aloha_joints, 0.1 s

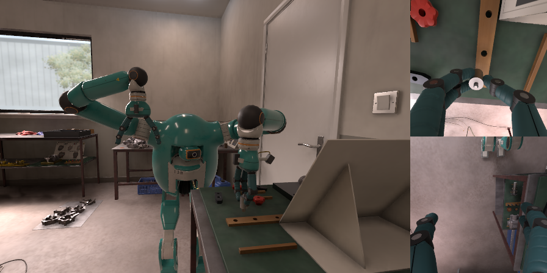R joints 129 82 -63 121 124 -105 -15, 370 -200 1083, 0 0 -100, 0 100 0, 126, tips 0 -75 146, 12 74 147, -12 74 147. L joints 118 51 -79 71 -79 92 49, 609 139 942, -1 -3 -100, 100 4 -1, 13, tips 0 14 145, 12 -14 146, -12 -17 146. Torso joints 396. Base. Camera 1124 -63 1178, -98 15 -10, 15 99 2
[2.058, 0.885, -1.371, 1.236, -1.379, 1.604, 0.852, 0.10, 0.000, 0.014, 0.145, 0.012, -0.014, 0.146, -0.012, -0.017, 0.146, 2.246, 1.423, -1.102, 2.106, 2.160, -1.826, -0.266, 1.00, 0.000, -0.075, 0.146, 0.012, 0.074, 0.147, -0.012, 0.074, 0.147, 0.396, 0.000, 0.000, 0.000]

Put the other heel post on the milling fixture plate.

[2.044, 1.030, -1.357, 1.374, -1.361, 1.624, 0.900, 0.00, 0.000, 0.005, 0.142, 0.012, -0.008, 0.144, -0.012, -0.009, 0.143, 2.245, 1.424, -1.102, 2.107, 2.160, -1.826, -0.267, 1.00, 0.000, -0.075, 0.146, 0.012, 0.074, 0.147, -0.012, 0.074, 0.147, 0.396, 0.000, 0.000, 0.000]
